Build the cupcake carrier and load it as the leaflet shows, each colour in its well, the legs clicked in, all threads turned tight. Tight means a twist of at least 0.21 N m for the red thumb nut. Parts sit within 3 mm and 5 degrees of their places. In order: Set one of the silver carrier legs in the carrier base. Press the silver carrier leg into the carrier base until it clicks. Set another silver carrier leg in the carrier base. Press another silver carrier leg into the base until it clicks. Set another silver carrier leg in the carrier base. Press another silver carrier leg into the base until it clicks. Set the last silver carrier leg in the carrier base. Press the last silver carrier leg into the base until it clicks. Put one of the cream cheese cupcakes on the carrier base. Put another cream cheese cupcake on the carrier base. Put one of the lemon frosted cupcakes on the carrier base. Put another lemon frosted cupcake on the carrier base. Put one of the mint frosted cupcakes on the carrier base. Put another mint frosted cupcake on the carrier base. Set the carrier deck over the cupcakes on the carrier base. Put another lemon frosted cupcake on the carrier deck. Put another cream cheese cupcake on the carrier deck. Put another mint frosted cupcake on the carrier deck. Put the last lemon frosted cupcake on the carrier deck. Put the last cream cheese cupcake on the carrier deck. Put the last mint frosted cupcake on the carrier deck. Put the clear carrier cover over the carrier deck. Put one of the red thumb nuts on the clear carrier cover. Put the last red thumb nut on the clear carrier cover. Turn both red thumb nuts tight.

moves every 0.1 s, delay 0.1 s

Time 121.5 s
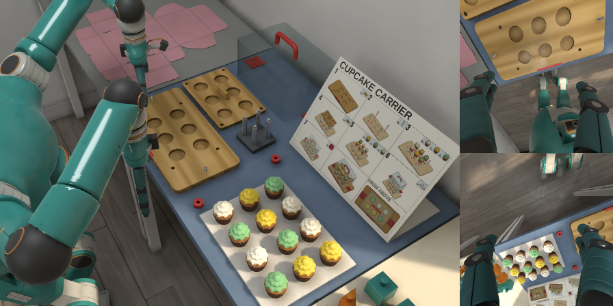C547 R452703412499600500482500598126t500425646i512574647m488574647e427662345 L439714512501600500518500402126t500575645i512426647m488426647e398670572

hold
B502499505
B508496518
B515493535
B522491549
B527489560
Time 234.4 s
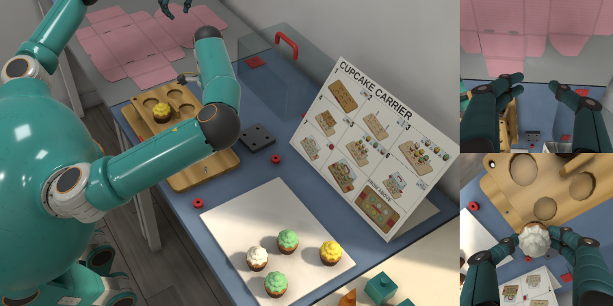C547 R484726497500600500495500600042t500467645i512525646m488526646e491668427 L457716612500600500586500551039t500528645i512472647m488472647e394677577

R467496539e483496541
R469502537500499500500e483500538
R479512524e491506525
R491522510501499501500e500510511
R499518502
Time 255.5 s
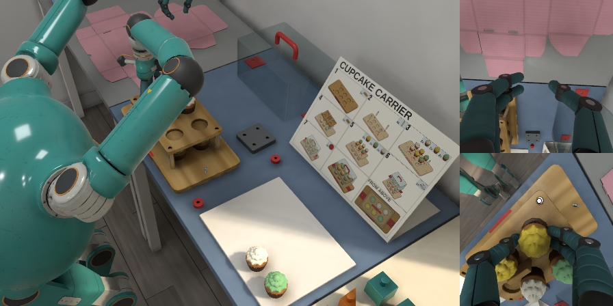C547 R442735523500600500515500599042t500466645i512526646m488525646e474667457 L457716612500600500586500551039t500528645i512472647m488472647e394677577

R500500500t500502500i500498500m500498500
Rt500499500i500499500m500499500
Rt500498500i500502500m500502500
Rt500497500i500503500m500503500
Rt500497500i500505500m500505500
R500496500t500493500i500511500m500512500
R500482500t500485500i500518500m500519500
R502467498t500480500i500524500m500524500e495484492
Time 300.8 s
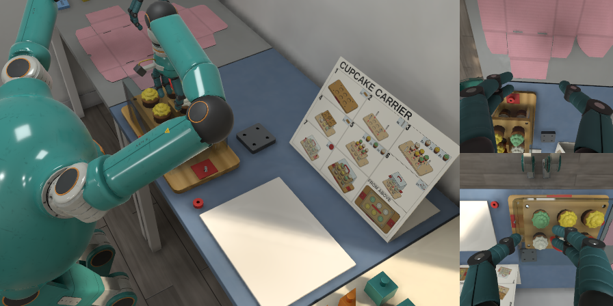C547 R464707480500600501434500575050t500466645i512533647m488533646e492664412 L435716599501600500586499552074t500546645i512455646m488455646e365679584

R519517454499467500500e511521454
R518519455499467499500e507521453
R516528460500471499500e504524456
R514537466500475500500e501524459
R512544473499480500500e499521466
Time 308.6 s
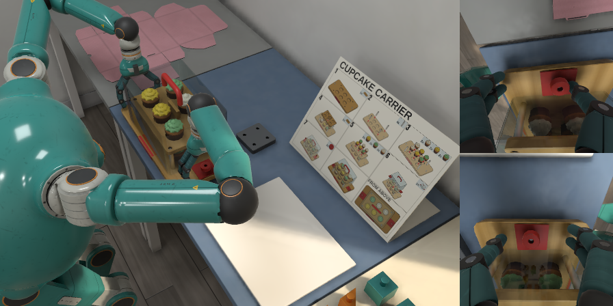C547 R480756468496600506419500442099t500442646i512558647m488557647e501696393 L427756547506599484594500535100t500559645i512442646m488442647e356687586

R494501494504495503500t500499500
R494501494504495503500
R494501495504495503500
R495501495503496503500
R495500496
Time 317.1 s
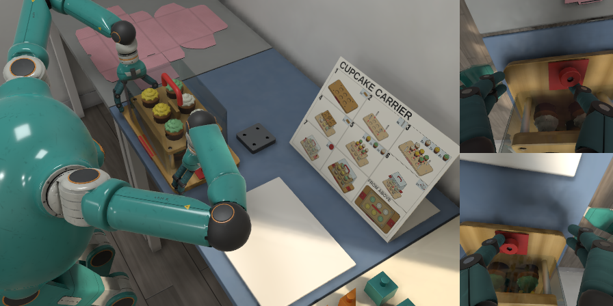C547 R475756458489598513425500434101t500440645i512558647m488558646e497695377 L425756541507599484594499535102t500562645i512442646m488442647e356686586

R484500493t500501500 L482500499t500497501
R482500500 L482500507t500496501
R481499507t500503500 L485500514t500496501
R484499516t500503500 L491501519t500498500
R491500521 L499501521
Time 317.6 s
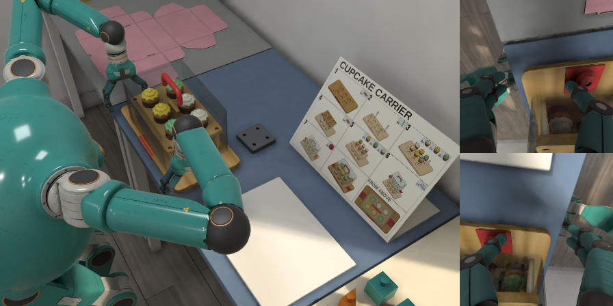C547 R467756458489599513424500435097t500444646i512558647m488558646e498696380 L417756544506598484594500534096t500555646i512442646m488442647e346686584

R501501520 L507501519t500503499
R508501518t500495500 L513500514
R514501514t500492499 L518500508t500508499
R520501509t500490499 L521500501t500509499
R522501500t500490499 L520500493t500510499
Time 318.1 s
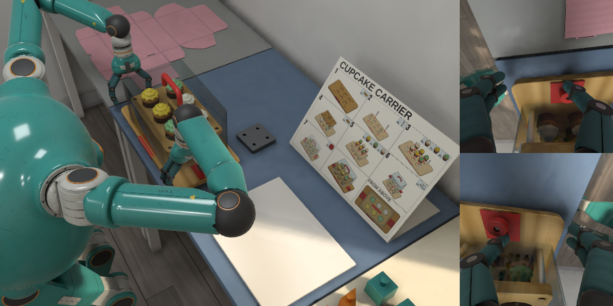C547 R470756466489599513425500433098t500443646i512558647m488558646e501698388 L422756551506599484593500536095t500555646i512442646m488442647e350686586

R520500492t500493499 L517499485t500509499
R513500487e495494482 L509499481t500505499
R507500484t500502500 L501500482t500499500e510497500
R500499484t500504501 L494500485t500497501
R494500485 L489499487t500496501
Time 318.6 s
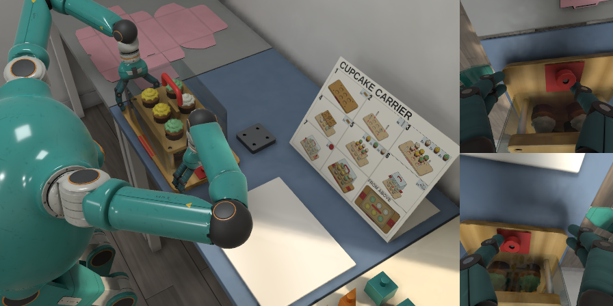C547 R476756459489598513425500434102t500439645i512558647m488558646e497695379 L426756542506599484594500535102t500562645i512442646m488442647e357686586

R489501488t500502500 L484501492
R484500493 L482500499t500497500
R482500500t500502500 L483500507
R482500507 L486500513t500497500
R485499516 L491501519
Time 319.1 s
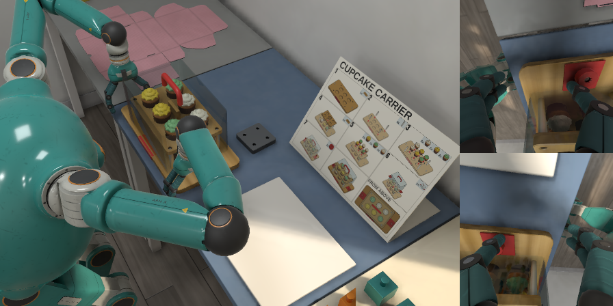C547 R468756456489599513424500435098t500443646i512558647m488558646e497695378 L418755542506598484594500534097t500557645i512442646m488442647e348686585

R491499521t500499500 L498501522t500501500
R500500520 L507501519t500503500
R508501518t500495499 L513500514t500504500
R515501514t500493499 L518500508t500508499
R520501509t500491499 L521501501t500510499
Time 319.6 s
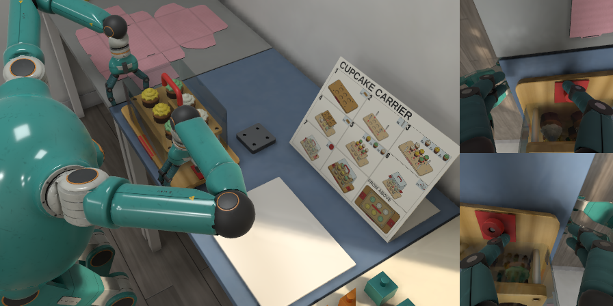C547 R468756465489599513425500434094t500447646i512558647m488558646e500697388 L420756551506598484593500536093t500553646i512442646m488442647e348686585

R521501500t500490499 L520500493t500510499
R520500493t500493499 L517500486t500508499
R511500494 L509499490
R503500499t500501500 Lt500498500
Rt500503501 L500500501t500496500
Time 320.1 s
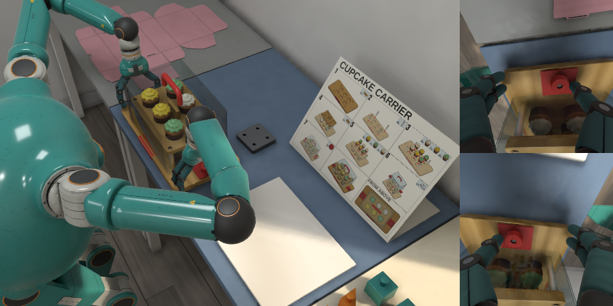C547 R475756464489599513425500434104t500437645i512558647m488558646e500697385 L427756547506598484594500535103t500563645i512442646m488442647e356687586

Rt500504501
R501500499 L500500498
R503500492 L500500492
R504500485 L499500485
R500500482 L494500484t500499501
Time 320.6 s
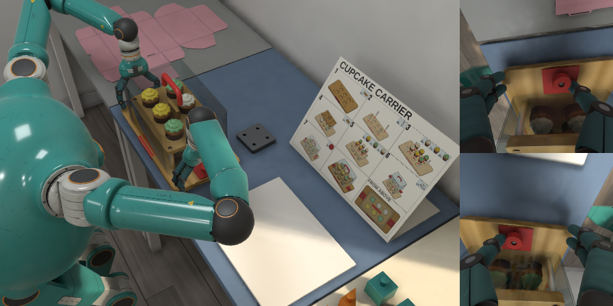C547 R476756461489599513425500434100t500441646i512558647m488558646e498697381 L427756544506598484594500535101t500560645i512442646m488442647e357687586

R494500484 L488500486e496495498
R488500488 L484500493
R484500493 L482500499
R482500500 L483501506t500498500
R482499508e506499514 L485501513t500497500
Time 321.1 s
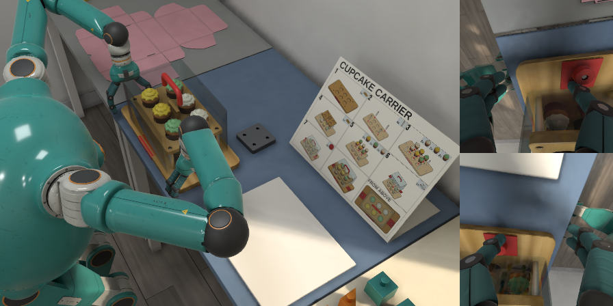C547 R470756455489599513424500435100t500441646i512558647m488558646e497696377 L419756541507598484594499534099t500559646i512442646m488442647e350685585

R486499516t500500499e508498520 L491501519
R492500520e508501524 L499501521t500501500
R500500520t500495499e508505520 L507500519t500503500
R508500518t500493499e505505518 L513500515
R515500514t500492499 L518500508t500508499
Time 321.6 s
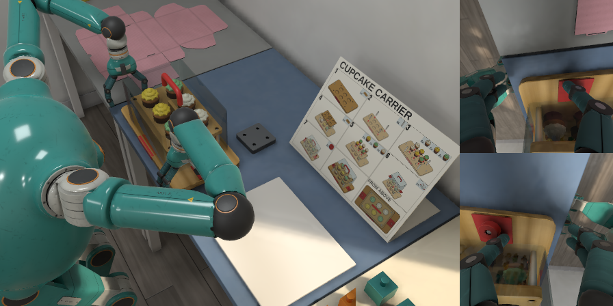C547 R466756464489599513425500434095t500446646i512558647m488558646e500697387 L419756550506598484594500535093t500553646i512442646m488442647e346686585

R520501509t500491499 L522500502t500509499
R521502500t500491499 L520501493t500510498
R520501492 L516500486
R513500487t500501500 L509499490t500503499
R507500485t500503501 Lt500499500
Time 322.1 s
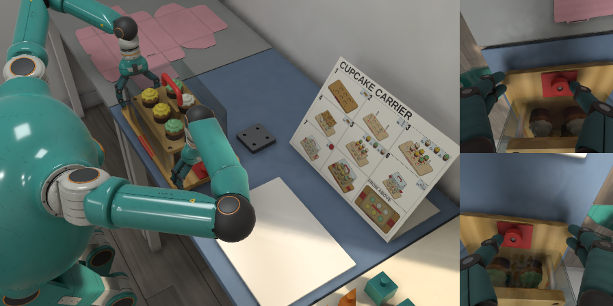C547 R476756463489598513425500434104t500437645i512558647m488558646e499697383 L427756547506599484594500535103t500563645i512442646m488442647e356685586

R500500484t500504501 Lt500497501
R494500484 Lt500496501
R489500487
R484500493t500501500
R482500500
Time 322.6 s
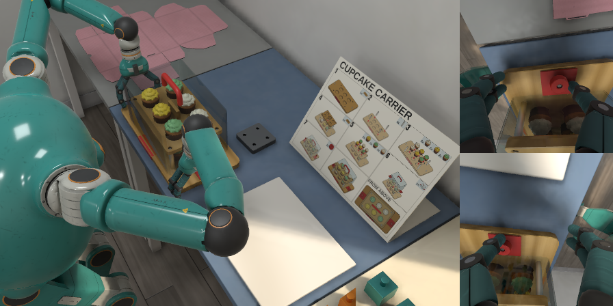C547 R472756455489599513424500435101t500440646i512558647m488558646e496695376 L427756547506598484594500535100t500559645i512442646m488442647e356685586

R482499508
R485499516
R491500520e509501523
R500500520t500496499
R507500519t500493499
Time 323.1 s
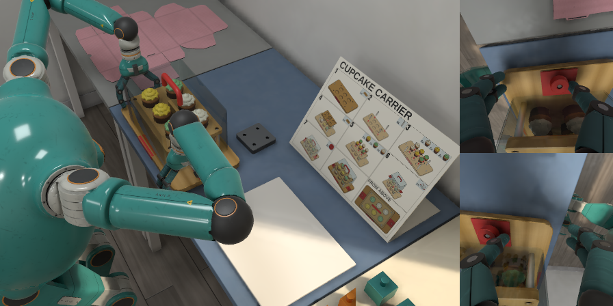C547 R466756462489599513425500434094t500447646i512558647m488558646e500696385 L427756547506598484594500535100t500560645i512442646m488442647e355687586

R515499515t500491499
R519501508t500490498
R522501500t500489498
R523501495t500487498
R519501494t500486498
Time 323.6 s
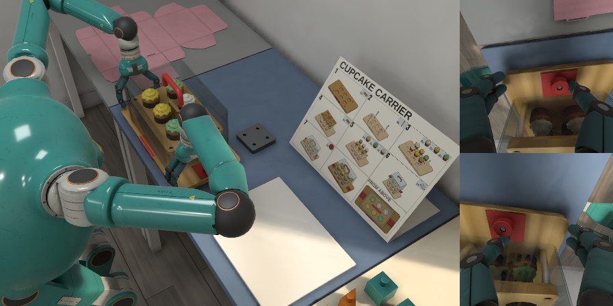C547 R472756466488598513427500432096t500445646i512558647m488558646e500697386 L427756548507598484594500535100t500560645i512442646m488442647e355687586

R512501495t500487498
Rt500488497
Rt500489497
hold
hold
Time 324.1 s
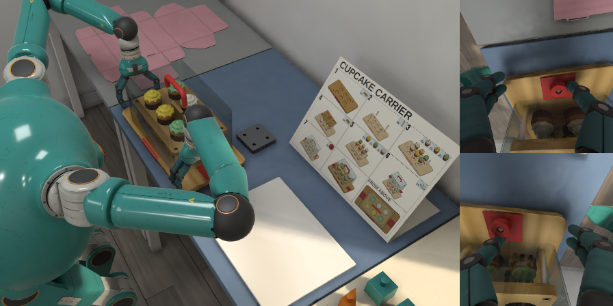C547 R473756465488598513427500432101t500440645i512558647m488558646e500697385 L427756547506598484594500535100t500559645i512442646m488442647e355687586

hold
L502500499
Rt500499500
Rt500503501
Rt500505502
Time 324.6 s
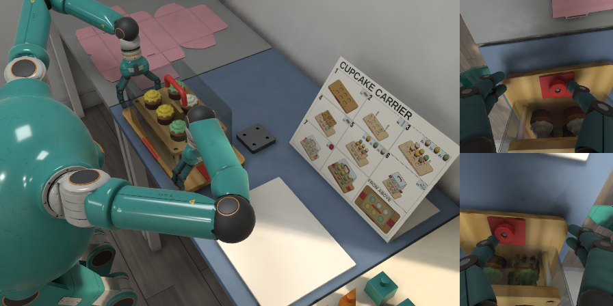C547 R475756464489599513425500434110t500431643i512558647m488558646e500697385 L427756547506598484594500535100t500559645i512442646m488442647e356687586

Rt500507502
R500496500t500508502 L500496500
R499488500t500509502 L500488500
R499482499t500510502 L500483500
R499481499t500508501 L500482499
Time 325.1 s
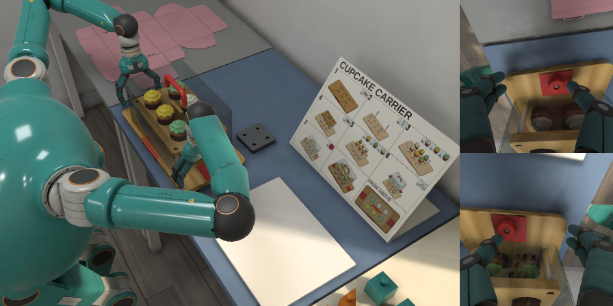C547 R475752464489599513425500434101t500440646i512558647m488558646e499695385 L427751547506598484594500535100t500559645i512442646m488442647e355686586

R500486500t500502500 L500486499
Rt500499500
Rt500498500
R500500500
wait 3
L500500501
L499500501
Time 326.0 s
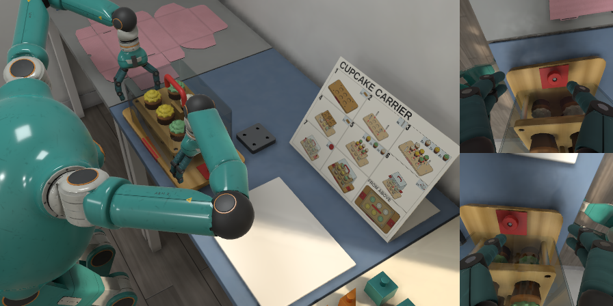C547 R475748464489599513425500434099t500442646i512558647m488558646e499694385 L427748547506598484594500535100t500559645i512442646m488442647e355685586

hold
hold
hold
R508500503498503498500 L506500502503496501500e509496500
R517500506495505496500 L511500505506492503500e518494500
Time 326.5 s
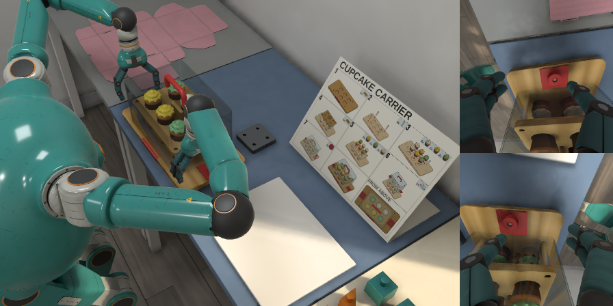C547 R477748465490599512424500436099t500442646i512558647m488558646e499694386 L428748548506599486593500537100t500559645i512442646m488442647e356684586

R521500507493506495500 L514500506507490504500
R520501507493506495500 L513500506507490504500
R519500507494506495500 L513499505507490503500
R517500506495505496500 L511500504507491503500
R510500503497503498500 L507500503
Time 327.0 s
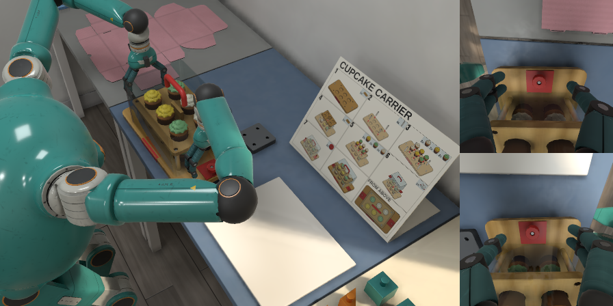C547 R488748468499600501417500444099t500442646i512558647m488558646e501693395 L435748551501600499584500554100t500559645i512442646m488442647e368683585

R503500501499501499500 L502500501501499501500
hold
hold
R494503497504495502500 L495504495496504498500
R489507494507491505500 L490507490493508495500
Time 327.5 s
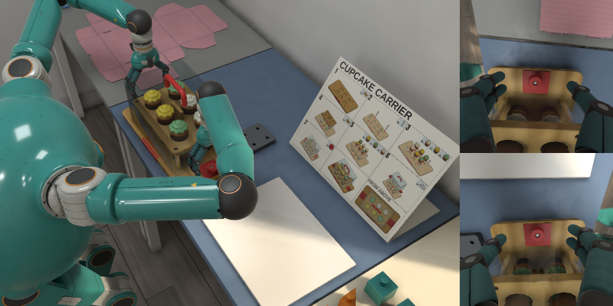C547 R487749468499600502418500442099t500442646i512558647m488558646e501694394 L435748550501600498585500553100t500559645i512442646m488442647e367683585

R486509493508490506500 L488508488491510494500
R487509493508490506500e495503480 L489509489491510495500
R490511495505493505500 L492512493494507497500
R494513497503496503500 L494513495496504499500
R496511497 L495511497
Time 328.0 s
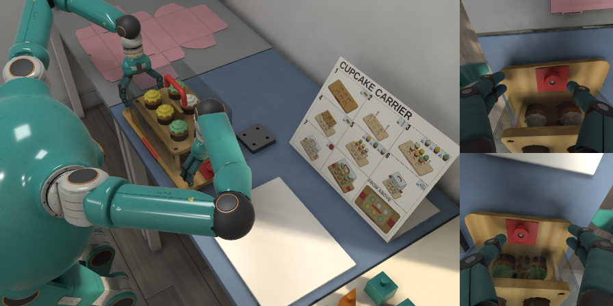C547 R481755465489599512428500431099t500442646i512558647m488558646e500697385 L430754545507599485592500540100t500559645i512442646m488442647e359686586

R496506496 L494506498
R497502497 L496502499
L499501499
hold
hold
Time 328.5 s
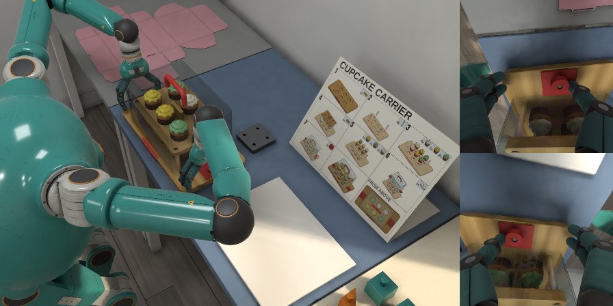C547 R480756464488599513428500431100t500441646i512558647m488558646e499697384 L428756545507598484592500539100t500559645i512442646m488442647e358686586

R503498503501495501500t500504500i500496500m500495500 L504498502499491499500t500501500i500505500m500504500
R507496506501491501500t500512500i500489500m500488500 L508496504498481499500i500512500m500512500
R510497508501488502500i500489500m500488500 L510496506498475499500i500512500m500512500
R510499510502487502500t500508500i500489500m500488500 L511499507498474499500i500512500m500512500
R510500509502488502500t500504500i500488500m500488500 L510500506498475498500i500512500m500512500
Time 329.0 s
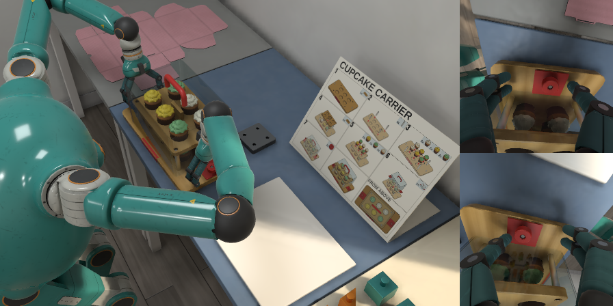C547 R483755467484598512438500421079t500452646i512548647m488547646e500698385 L432754546513598484577500564090t500560645i512453646m488453646e357686586

R509500508501489502500t500504500i500488500m500488500 L509500505499477498500i500512500m500512500
R507500506501491501500t500506500i500488500m500488500 L507500504499482498500t500499500i500512500m500512500
R505500505501493501500t500508500i500488500m500488500 L506500503499486499500i500512500m500512500
R504500503501496501500t500509500i500494500m500495500 L504500502500490499500t500486500i500504499m500504499
R503501502500498500500t500511500i500495500m500495500 L503500501500494499500t500489500i500502500m500502500
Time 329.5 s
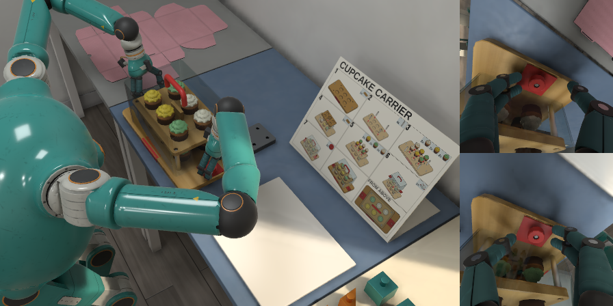C547 R487755470479597511453500412051t500461646i512530647m488529647e501701390 L436755549521597488549500587069t500557646i512471646m488471646e357686586

R501503501500499500500i500499500m500499500 L501503500t500484500i500503500m500503500
R500505501t500506499i500493499m500493499 L500505500t500486500
R500504500t500504500i500497500m500499500 L500504500t500488500
Rt500507498i500495499m500496499 Lt500488500
Rt500515496i500490498m500490498 Lt500491500i500500501
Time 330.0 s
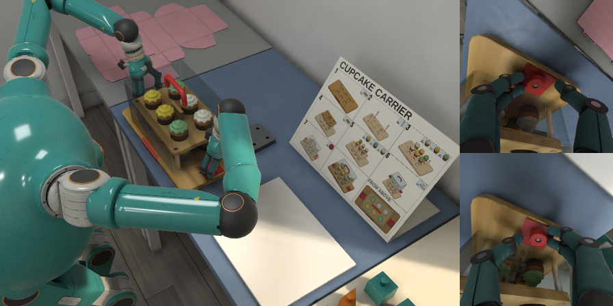C547 R487756471479597511454500411036t500472645i512525646m488525646e501702390 L437755549522597488547500588046t500536646i512473646m488474646e357687586

Rt500501500i500501500m500501500 Lt500491498i500509499m500508498
Rm500504501 Lt500483495i500516496m500515496
Rt500500502i500498501m500503501 Lt500481494i500520495m500519495
Rt500509501i500491501m500501501 L501500502501500500500t500484495i500521495m500516496
Rt500508498i500494499m500493499 L500498501t500487495i500514496m500516495
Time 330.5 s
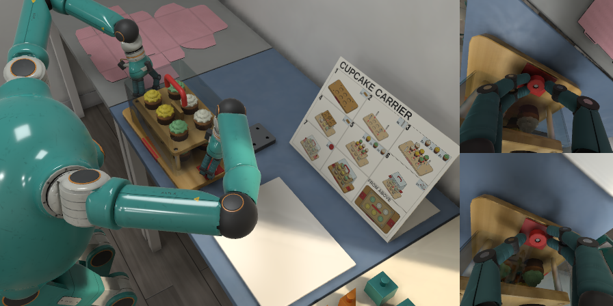C547 R487756470479597511454500411028t500479645i512522647m488525647e501701390 L436756549521597488547500588020t500520643i512483644m488483645e357687586

Rt500516494i500486496m500483496
R500501501500501500500t500522489i500482493m500478493 L501498502500502500500t500483494i500516495m500519494
R500500500500511500500m500482494 L501498502500511500500e501496499
R500500500500522500500t500522490i500484494m500481494 L501499502500521499500
R500500500500531500500e496491486 L502499502500530499500
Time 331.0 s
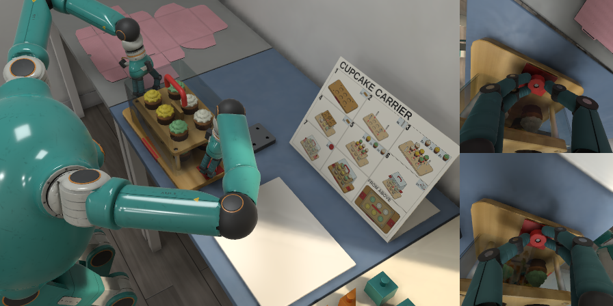C547 R487756470481597514440500420019t500482644i512516645m488520646e501701388 L436755548519597485560500580019t500521643i512484646m488485646e357686586

R499500500501536500500m500481493 L502499503500536499500
R498500501501538500500i500487495m500479492 L503499502500539499500
R498500502501539501500 L503499502500539499500
R498499502501535501500t500520490i500490496m500477491 L503499502500535499500
R498499504501528501500 L503499501500528499500
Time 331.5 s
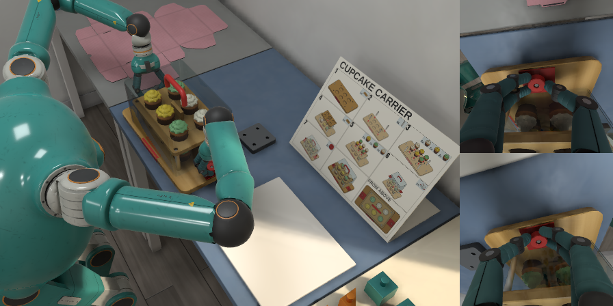C547 R487757469494597523403500474015t500484644i512510644m488522647e499698382 L437755549506597476597500525019t500521643i512484646m488485646e363687587

R499499505501516500500t500520490i500494498m500475490 L503499501500516499500
R500498506501506500500
R500498506t500520491i500497500
hold
Lt500487495i500512495m500514494
Rm500474489 L502498501t500496499i500504499m500505499
L502498501500499499500t500501500i500499500m500499500
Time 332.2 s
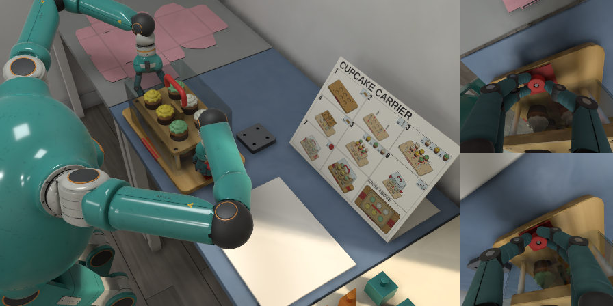C547 R487757469497597523401500487014t500485644i512509644m488522647e499697382 L437755549502597476599500512019t500521643i512484646m488484646e365688587

L502498501500487499500t500502500i500498500m500498500
L501499501500473500500t500503500i500498500m500498500
L499500501500460500500t500504500i500497499m500498499
L499501500500455500500t500504501i500493500m500492499
L499501500500470500500i500492500
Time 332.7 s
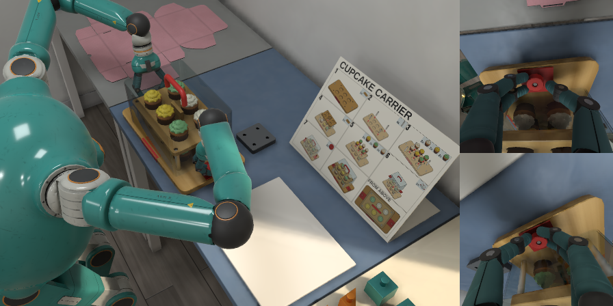C547 R487757469497597523401500487014t500485644i512508644m488522647e499697382 L437755549513597480584500554028t500525644i512479646m488480646e359687587

Rt500520490i500498500m500472489 L499501501500489500500t500502501i500495500m500494500
Li500498500m500498500
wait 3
Lt500501500
L499501502
hold
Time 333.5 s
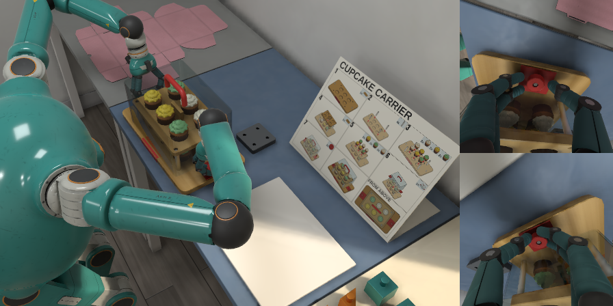C547 R487757469497597523401500487014t500485644i512508644m488522647e499697382 L437755549517597483573500569037t500528645i512473646m488473646e358687587

hold
Ri500499500m500472488
hold
L500500501500490500500t500493500i500508500m500507500
L500500501500473500500t500489500i500511500m500511500
L499500500500470500500t500489500i500511500m500511500
Ri500500501 L499501500500484500500t500498500i500502500m500502500
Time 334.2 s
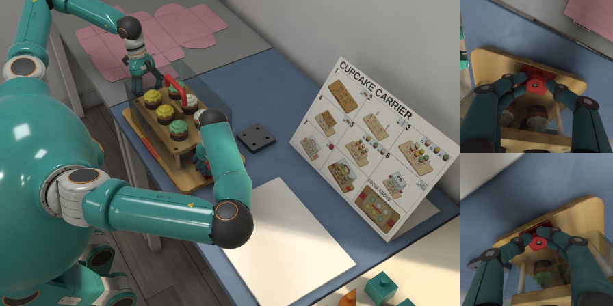C547 R487757469497597523401500487014t500485644i512508644m488522647e499697382 L437755549520597487554500584023t500520645i512480646m488480646e357687586

L500501501500502500500t500492497i500506498m500506498
L501501502499516500500t500483492i500512495m500512495e501498499
Re501498503 L501501502499526500500t500478489i500516493m500516493
Rm500471487 L501500502500534500500t500479490m500515494
L501500501500538500500t500478490i500518493m500517493
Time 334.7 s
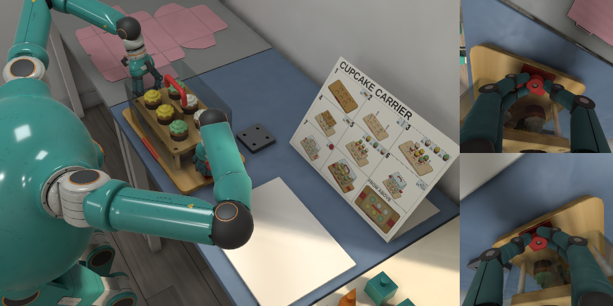C547 R487757469497597523401500487014t500485644i512509644m488522647e499697382 L437755549517597483570500572019t500518644i512482646m488482646e358687586

L501500501500539499500
L501500501500537499500
L500500501500532500500
L500500502500522500500i500521492m500513494
L500500503500511500500
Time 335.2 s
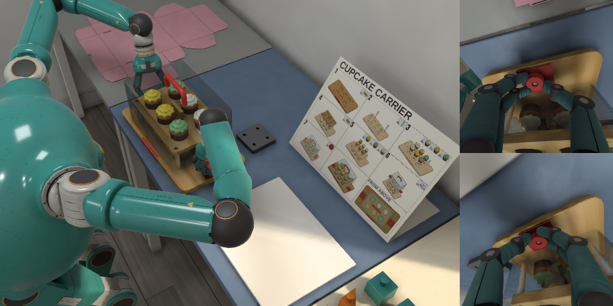C547 R487757469497597523401500487014t500485644i512509644m488522647e499697382 L437755548505597476598500521018t500518644i512480646m488485645e364688587

Le501495499
L499500504i500523491m500511495
Rt500520491i500501501m500470486
hold
Lt500489496i500512496m500505498
L499499504t500499500i500501500m500499500
L499498504500493500500t500501500i500499500m500498500
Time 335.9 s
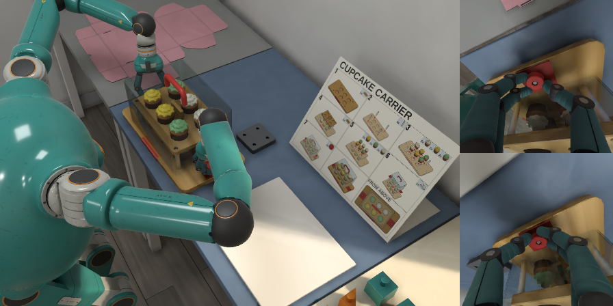C547 R487757469497597524401500487014t500485644i512509644m488522647e499697382 L437755548502597476599500511018t500518644i512479647m488486645e365687587

L499499503500480500500t500502500i500498500m500497500
L498500502501466499500t500503500i500497500m500497500
L498501502501454500500t500506500i500494500m500492500
L498501501500460500500t500508500i500496500m500491500
Ri500502501 L499501500500481500500
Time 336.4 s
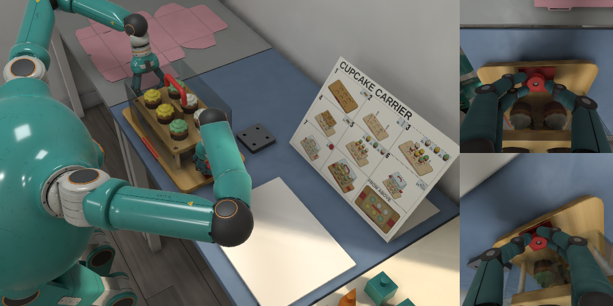C547 R487757469497597524401500487014t500485644i512509644m488522647e499697382 L437755549515597481579500561031t500524645i512474647m488479646e358687586

L500500501500495500500t500502501m500496501
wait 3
L500501500
hold
L500500500
Ri500503502m500469485
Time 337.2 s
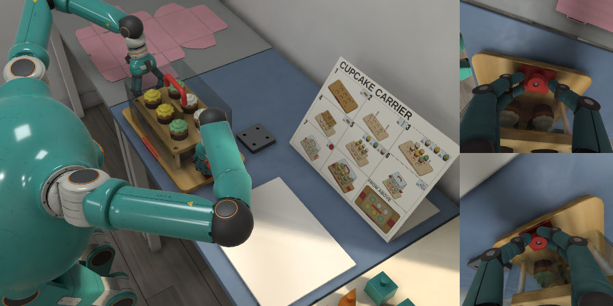C547 R487757469497597524401500487014t500485644i512509644m488522647e499697382 L437755549517597483573500569037t500528646i512473647m488473647e358687586

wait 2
L500500500500482500500t500491500i500509500m500509500
L499501500500466500500t500487500i500513500m500512500
L499500500500475500500t500494500i500505500m500505500
Lt500494497i500504498m500504498
L500501500499507500500t500485493i500510495m500509496
